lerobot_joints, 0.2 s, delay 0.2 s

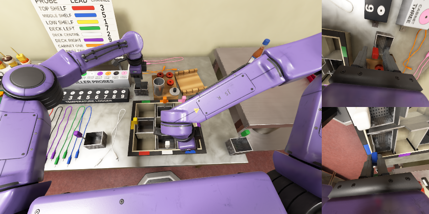R joints 128 25 60 141 83 96 -16, 260 -142 127, -2 -39 -92, 100 -6 0, 16. L joints 101 10 69 59 -41 -96 -22, 609 57 122, 0 0 -100, 100 -10 0, 46. Torso joints 699. Base. Head -6 57. Camera 120 -7 621, 54 -5 -84, -10 -100 0
{"right_j1.pos": 128.3, "right_j2.pos": 25.5, "right_j3.pos": 60.0, "right_j4.pos": 140.7, "right_j5.pos": 82.6, "right_j6.pos": 95.7, "right_j7.pos": -16.1, "right_grip.pos": 17, "left_j1.pos": 101.3, "left_j2.pos": 10.3, "left_j3.pos": 68.7, "left_j4.pos": 59.2, "left_j5.pos": -41.3, "left_j6.pos": -95.7, "left_j7.pos": -21.8, "left_grip.pos": 49, "t1.pos": 698.9, "forward.pos": 0.0, "left.pos": 0.0, "turn_left.pos": 0.0, "pan.pos": -5.7, "tilt.pos": 57.3}

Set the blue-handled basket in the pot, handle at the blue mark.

{"right_j1.pos": 128.3, "right_j2.pos": 25.5, "right_j3.pos": 59.9, "right_j4.pos": 140.7, "right_j5.pos": 82.6, "right_j6.pos": 95.7, "right_j7.pos": -16.1, "right_grip.pos": 49, "left_j1.pos": 101.2, "left_j2.pos": 10.2, "left_j3.pos": 68.7, "left_j4.pos": 59.1, "left_j5.pos": -41.3, "left_j6.pos": -95.7, "left_j7.pos": -21.8, "left_grip.pos": 6, "t1.pos": 698.9, "forward.pos": -0.1, "left.pos": 0.0, "turn_left.pos": 0.0, "pan.pos": -5.8, "tilt.pos": 57.2}
